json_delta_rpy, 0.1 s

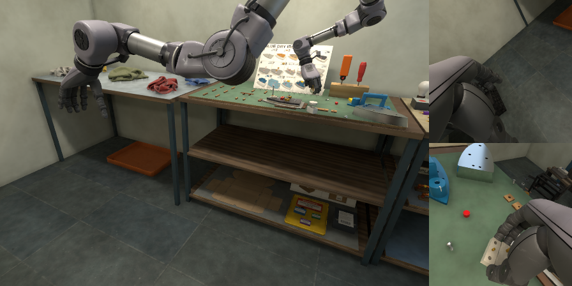R 158 -557 855, -16 -28 -95, -58 80 -14, 35, tips 14 22 124, 23 72 126, 5 72 125, -12 42 55, -28 40 51. L 592 424 924, 0 0 -100, -100 0 0, 96, tips 15 12 123, 26 -105 124, 5 -106 125, -16 -106 122, -40 -102 103. Base. Camera -62 798 1141, 48 -77 -43, -85 -53 1

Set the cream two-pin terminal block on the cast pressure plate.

{"right": {"position": {"x": 0.8, "y": 4.4, "z": 2.2}, "rotation": {"roll": -5.8, "pitch": 0.6, "yaw": -5.6}, "grip": 0.21}}
